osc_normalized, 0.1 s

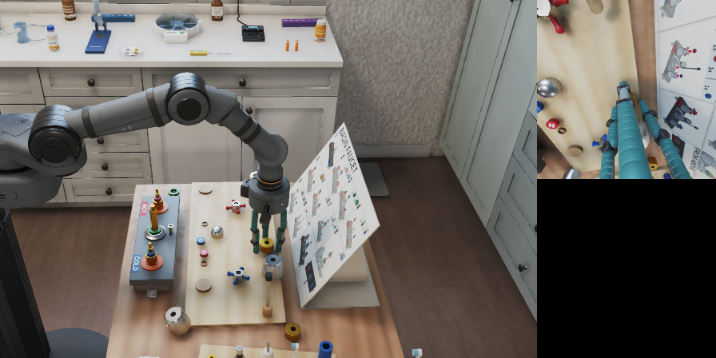R 656 -47 30, 0 0 -100, 84 54 0, 52. Base. Camera 532 -1168 1093, 9 79 -60, 100 -8 4

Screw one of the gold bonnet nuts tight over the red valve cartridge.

[0.000, -0.002, -0.003, -0.004, -0.007, -0.022, 0.57, 0.000, 0.000, 0.000]
